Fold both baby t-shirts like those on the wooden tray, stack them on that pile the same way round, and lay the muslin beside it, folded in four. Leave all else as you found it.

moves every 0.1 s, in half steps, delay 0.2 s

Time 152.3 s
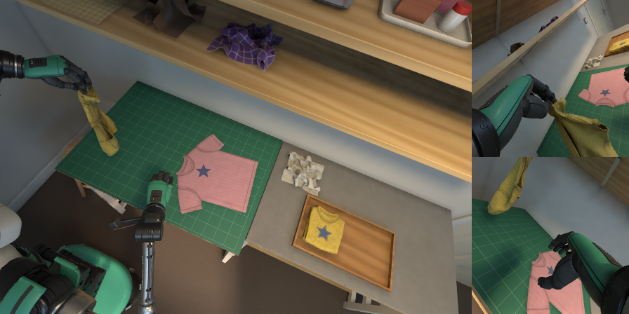C560 R453704325499591542496458591070t515504624i521589625m504589625r488589622l473589609e452715212 L396645382539591515416542465000t509448619i523451623m503438628r488449622l472447609e304669338

R506498494 L450494522e457508515
R507498493 L447494523e461510513
R507500493497500501500 L448500526e466514512
R509498494 L449502527e465514510
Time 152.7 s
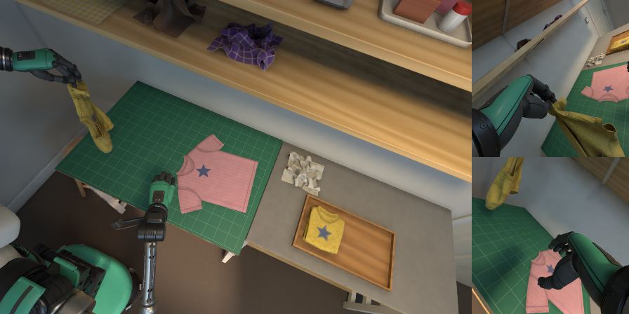C560 R455704325499591541496459591070t515504624i521589625m504589625r488590622l473589609e452714212 L386644388540590516416543466000t509448619i523450623m503438628r488449622l472447609e297670342

R509498494498500499500 L447508527e465516510
R509498494 L438514529499500502500e459520512
R509498494498500499500 L436524532499500504500t510475485e458524513
R509496494 L444534528498500506500e461526515
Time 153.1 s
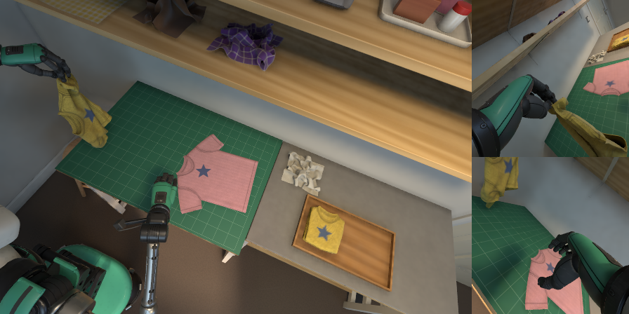C560 R457704324498592539496461592070t515504624i521589625m504589625r488590622l473589609e452715212 L376647394540590516416543467000t509448619i523450623m503438628r488449622l472447609e289674345

R509500494497500501500 L458546520497500508500e466528516
R510500495 L485552509496500509500e474528511
R510500495497500501500 L509554497496500509500i497514493m502518491r500501500l500501500e486524510
R510500495 L530558484497500508500e492524512
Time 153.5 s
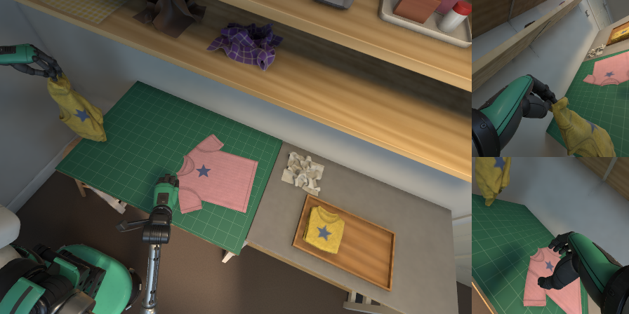C560 R459704323499593538496462592070t515504624i521589625m504589625r488590622l473589609e452715212 L364654400537592515415540466000t509447619i523450623m503438628r488449622l472447609e281679349

R512500493498500499500 L541562477497500508500t510475485e500522512
R510496495498500499500 L550564471496500509500i499516492
R510498495497500501500 L557566468495500508500
R510498495497500501500 L562564464496500507500
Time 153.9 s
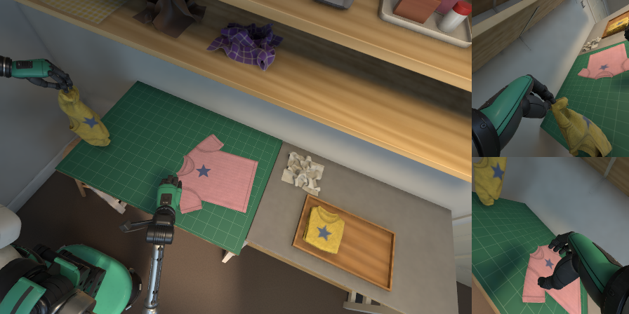C560 R461705322498593537496463593070t515504624i521589625m504589625r488590622l473589609e452715212 L369667398531594513413534465000t507447619i519449623m503438628r488450622l472448609e279684351

R512500493 L563564462497500508500i498511494m501520491
R510500495498500499500 L559564464497500508500i498508496
R510500495497500498500 L555562467497500508500e521510504
R510500495 L551562466496500507500e522508503
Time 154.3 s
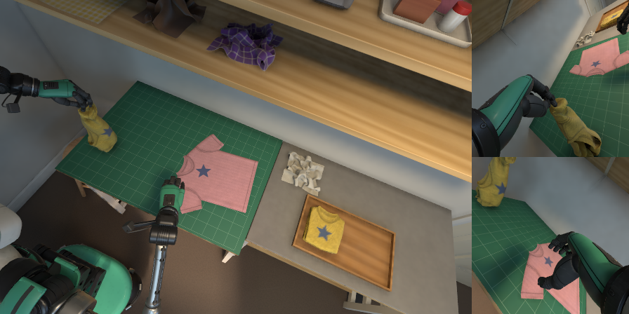C560 R463705321498594535496465594070t515504624i521589625m504589625r488590622l473589609e452715213 L381681390525596511411527464000t509444618i521457620m504436628r488450622l472448609e282688353

R510500495497500501500 L548556467496500507500l500501500e525510502
R512500493 L548558467497500508500e528510501
R512500496497500501500 L550558468497500508500
R512498496 L548554467497500508500
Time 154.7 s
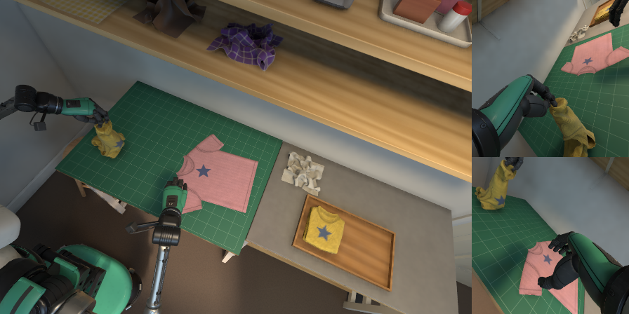C560 R466705319499594533496467594070t515504624i521589625m504589625r488590622l473589609e452714213 L392694383520598508409522464000t509444618i521457621m505436629r488450622l472448609e287691354

R510498495498500499500 L546552466497500508500
R509498494498500499500 L546550466498500506500
R509500494497502501500 L545550467497500505500
R509500497497502501500 L544550469497500505500
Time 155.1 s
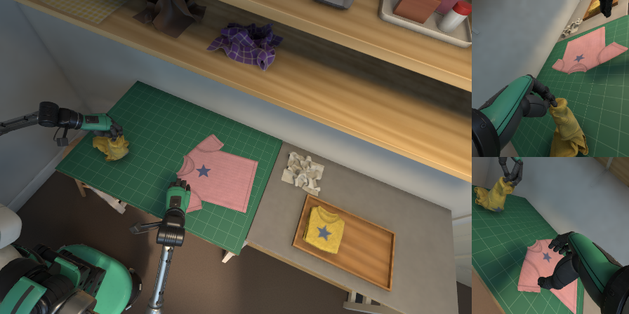C560 R468705319499595532496468595070t515504624i521589625m504589625r488590622l473589609e453714214 L402706376514599506408515463000t509444618i521457621m505436629r488450622l472449609e295693354

R509500497 L544548469498500506500
R508500495498498499500 L544546469498500506500e541502488
R509500494 L543544471498500506500
R509500497497500501500 L539540473
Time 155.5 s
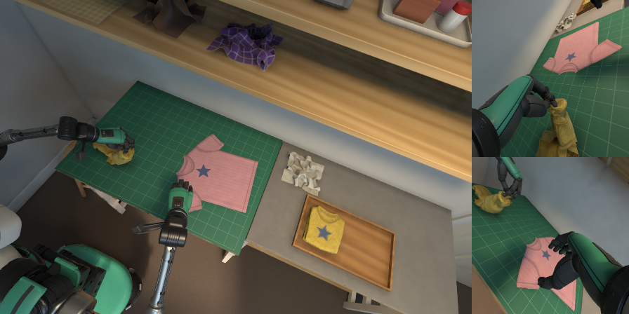C560 R470706318499595530497470595070t515504624i521589625m504589625r488590622l473589609e453714214 L412717369510599504408511463000t509444618i521457621m505436629r488450622l472449609e303696352

R509502497 L538542475498500503500
R507500497 L537538476498500503500
R508498495498500499500 L537536476499500504500
R508498495 L534532477499500504500
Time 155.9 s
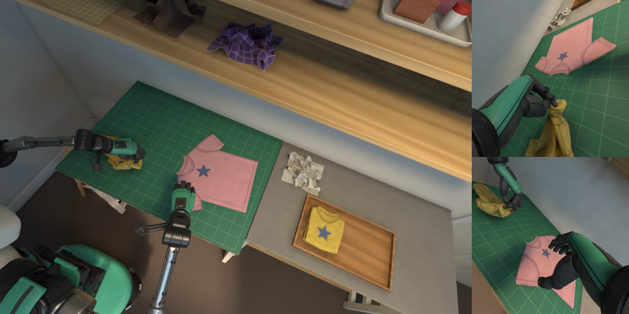C560 R472706317498596529496471596070t515504624i521589625m504589625r488590622l473589609e453713214 L420727363506600503407507463000t509444618i521457621m505436629r488450622l472449609e312697350

R507500497 L531530477
R504500498497500501500 L529528481499500502500
R504500498 L528528482499500502500
R504498498 L527526484499500502500
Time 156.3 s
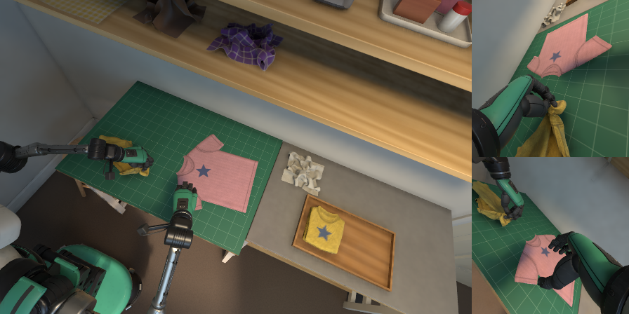C560 R474706316499596528496472596070t515504624i521589625m504589625r488590622l473589609e453713214 L428734358503600502407503463000t509444618i521457621m505436629r488450622l472449609e320700346

R505498496 L524522485499500502500
L514512490
R501500498
hold
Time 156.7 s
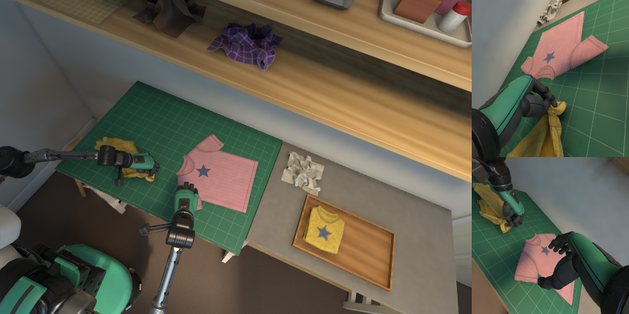C560 R475706316498596527496473596070t515504624i521589625m504589625r488590622l473589609e453713215 L433740355501600500407501463000t509444618i521457621m505436629r488450622l472449609e326702343

hold
hold
R500498500
hold
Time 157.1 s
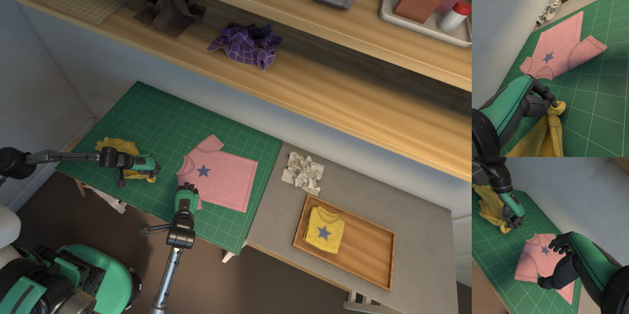C560 R475706315498596527496473596070t515504624i521589625m504589625r488590622l473589609e453713215 L434740354501600501407501463000t509444618i521457621m505436629r488450622l472449609e326703343

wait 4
R494500501498500499500 L500502500
R492500505498502499500 L500504500t509483490i498505497m500519492r500499500l500499500
R488500507 Lt507502500i499494501m500511494r500493500l500494500
R488500507497502501500 Lt506515505i500489504m500509496r500494500l500495500
R488500507 Lt506524507i501483505m500502497r500492499l500490500
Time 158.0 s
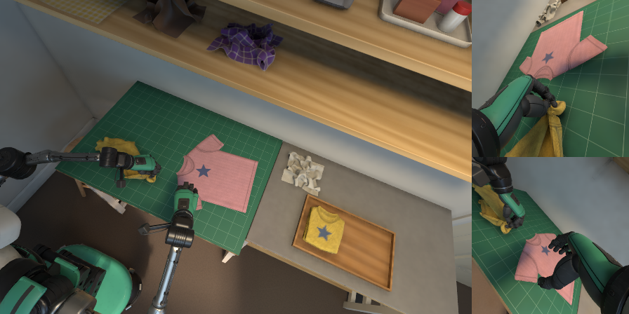C560 R474706316499597526497474597070t515504624i521589625m504589625r488590622l473589609e453713215 L434741354501600501407501463000t509444618i521457621m504436629r488450622l472449609e326703343

R486500507 Lt507524508i502482506m500507497r500496500l500495500
R485500509498500499500 Lt511531507i502474506m500501497r500492500l499491500
R485500509496502499500 L500496500t510517503i501487502m500502498r500497501l500498500
R483500511 L498480499t502507500i500494500m500494500r500493500l500493500
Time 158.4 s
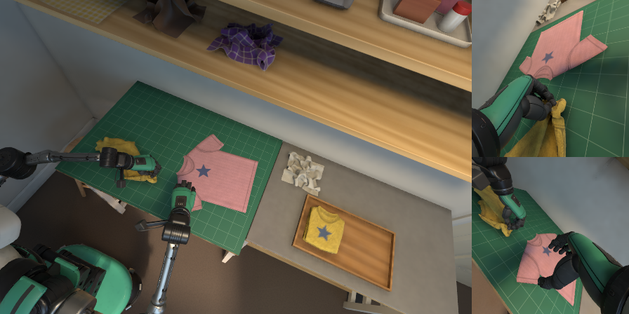C560 R472707318499597525498475597070t515504624i521589625m504589625r488590622l473589609e454712216 L434741354501600501407501463002t509459622i520446624m504439626r488442621l472440609e326703343

R482502512 L496462499t498496499i499503499m500497501r500497500l501498500e501474496
R482502510498502499500 L494452501t497500499i499498499m500492501r500492500l500492500
R482502510496502499500 L491454503t498499499i500500499m500497500r500497500l500497500
R481500511496502499500 L483460504500498500500t499506500i500494500m500492500r500493500l500492500e492476502
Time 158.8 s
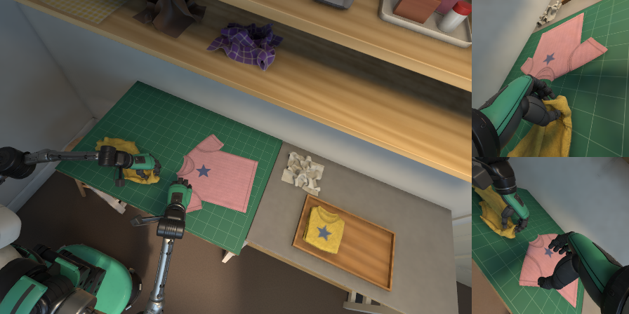C560 R468707320499597523498477597070t515504624i521589625m504589625r488590622l473589609e454711217 L434737354501600500407501463025t517474625i521433626m504436625r488436621l472433609e326701342

R480500513 L475466505500496500500t500502500i500499500m500498500r500498500l500498500e478474507
R480500513497502501500 L462470504500494500500t500507500i500494500m500493500r500493500l500494500
R480502513496502499500 L449472505500492500500t500502500i500498500m500498500r500498500l500499500
R480502513496502499500 L434474507501488498500t500507500i500493500m500493500r500493500l500493500
